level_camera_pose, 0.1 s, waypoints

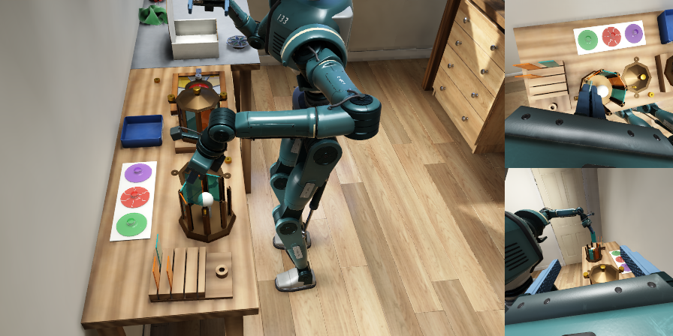R -147 645 1457, 3 7 -100, -100 -8 -3, 110. L -149 792 804, -41 90 13, 30 0 96, 2. Base. Camera 1033, 0 69 73, 100 0 0
R463661614503507400400492497110 L463698451459590513530500596002 B500500500

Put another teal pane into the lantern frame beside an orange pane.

L462699451459590513529500596004 B501499500
